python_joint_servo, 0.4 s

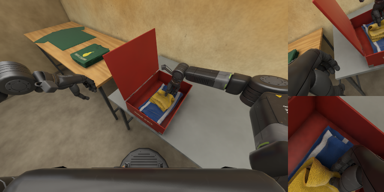R joints 81 37 -97 86 74 -70 91, 512 -162 56, -32 36 -88, 73 -49 -47, 5, tips 11 30 125, 22 48 125, 4 50 127, -13 48 122, -27 49 109. L joints 91 88 -85 133 86 -52 26, 363 257 243, 1 -20 -98, -91 41 -9, 32, tips 15 -23 124, 21 -70 126, 4 -70 125, -13 -70 122, -28 -72 110. Torso joints 318. Base. Head 0 52. Camera 78 1 602, 60 0 -80, 0 -100 0
right.servo_j([1.421, 0.654, -1.698, 1.505, 1.287, -1.217, 1.581])
right.gripper.move(0.005)
right.move_thumb(0.011, 0.030, 0.125)
right.move_index(0.022, 0.048, 0.125)
right.move_middle(0.004, 0.050, 0.127)
right.move_ring(-0.013, 0.048, 0.122)
right.move_little(-0.027, 0.049, 0.109)
left.servo_j([1.596, 1.544, -1.477, 2.329, 1.497, -0.900, 0.462])
left.gripper.move(0.032)
left.move_thumb(0.015, -0.023, 0.124)
left.move_index(0.021, -0.070, 0.126)
left.move_middle(0.004, -0.070, 0.125)
left.move_ring(-0.013, -0.070, 0.122)
left.move_little(-0.028, -0.072, 0.110)
torso.move(0.318)
base.move(0.000, 0.000, 0.000)
head.move(0.001, 0.900)

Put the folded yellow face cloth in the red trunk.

right.servo_j([1.420, 0.651, -1.702, 1.507, 1.276, -1.219, 1.589])
right.gripper.move(0.001)
right.move_thumb(0.019, 0.062, 0.111)
right.move_index(0.020, 0.038, 0.119)
right.move_middle(0.004, 0.046, 0.122)
right.move_ring(-0.013, 0.055, 0.122)
right.move_little(-0.029, 0.056, 0.110)
left.move_little(-0.028, -0.072, 0.109)
head.move(0.001, 0.898)
